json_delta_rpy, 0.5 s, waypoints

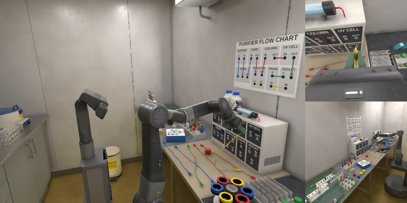R 620 66 277, 69 -1 -72, -2 -100 0, 11. Base. Camera -92 -683 683, 26 94 -23, 96 -28 -4

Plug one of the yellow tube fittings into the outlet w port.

{"arm": {"position": {"x": 24.8, "y": 13.1, "z": -153.8}, "rotation": {"roll": 0.2, "pitch": 12.0, "yaw": -0.2}, "grip": 0.00}}
